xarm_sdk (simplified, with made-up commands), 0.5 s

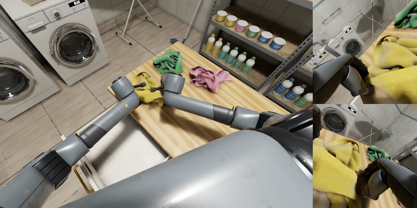R 527 -242 824, 0 0 -100, 96 -29 0, 29, tips 17 24 123, 26 69 125, 6 69 124, -15 70 121. L 589 -40 819, 0 0 -100, -100 -9 0, 34, tips 17 -21 124, 26 -72 125, 6 -73 125, -15 -73 121. Base. Head -22 60. Camera 112 -25 1483, 46 -19 -87, -37 -93 0
right.set_servo_cartesian([527.4, -242.1, 824.0, -180.0, -0.2, 72.9])
right.set_gripper_position(253)
right.move_thumb(16.8, 24.1, 123.5)
right.move_index(25.5, 69.0, 124.6)
right.move_middle(5.6, 69.4, 124.3)
right.move_ring(-14.6, 69.7, 120.7)
left.set_servo_cartesian([589.1, -40.0, 819.5, 179.8, -0.2, -85.0])
left.set_gripper_position(304)
left.move_thumb(16.9, -21.4, 123.8)
left.move_index(25.8, -71.8, 125.0)
left.move_middle(5.6, -72.7, 125.1)
left.move_ring(-14.9, -72.8, 120.8)
base.move(0.0, 0.0, 0.0)
head.move(-22.0, 60.0)

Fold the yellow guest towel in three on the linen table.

right.set_servo_cartesian([526.8, -241.9, 818.6, -180.0, -0.2, 72.9])
right.set_gripper_position(220)
right.move_thumb(16.8, 27.1, 123.5)
right.move_index(25.5, 67.0, 124.6)
right.move_middle(5.6, 68.4, 124.3)
right.move_ring(-14.1, 65.7, 120.7)
left.set_servo_cartesian([588.4, -40.5, 813.8, 179.8, -0.3, -85.0])
left.set_gripper_position(265)
left.move_thumb(17.0, -24.9, 123.3)
left.move_index(25.8, -69.3, 124.5)
left.move_middle(5.6, -70.2, 124.6)
left.move_ring(-14.4, -68.3, 120.8)
